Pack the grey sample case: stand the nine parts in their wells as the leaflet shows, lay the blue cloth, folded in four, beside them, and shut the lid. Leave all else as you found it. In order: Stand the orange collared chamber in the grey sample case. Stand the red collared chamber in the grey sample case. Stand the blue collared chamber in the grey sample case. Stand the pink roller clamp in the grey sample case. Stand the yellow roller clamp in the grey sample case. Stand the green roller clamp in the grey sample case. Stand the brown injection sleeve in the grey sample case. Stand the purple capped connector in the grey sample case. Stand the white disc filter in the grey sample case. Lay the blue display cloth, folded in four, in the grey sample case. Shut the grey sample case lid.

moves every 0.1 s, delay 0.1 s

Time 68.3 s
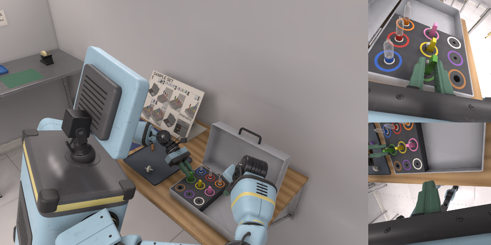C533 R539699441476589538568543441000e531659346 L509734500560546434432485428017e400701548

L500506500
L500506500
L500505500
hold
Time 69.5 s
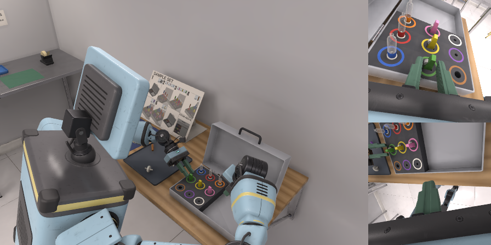C533 R539699441476589538568544442000e531659346 L507734502560547435432485428025e399701548

L477483530518502503500
L470492539528504505500
L467498544534506507500
L466502545535508509500
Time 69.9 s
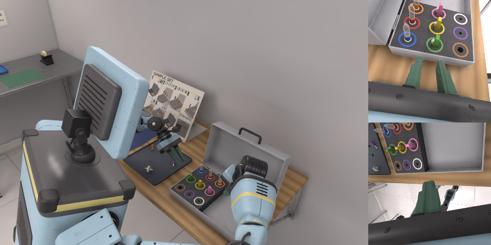C533 R539699441476589538568544442000e531659346 L496728517554569452429506429025e391689552

L466504545534510511500
L466505546534511512500e493480503
L466505546533511514500
L465505545532512517500
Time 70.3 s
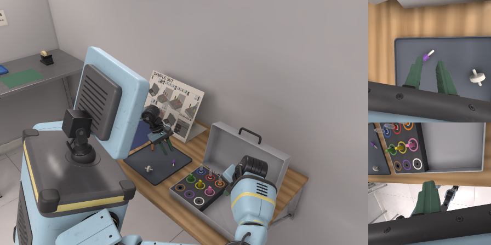C533 R539699441476589538568544441000e531660346 L481730537536593488418525449025e385679554

L465505545530513519500
L466507544529513521500
L468510541527512522500
L471513536523511522500
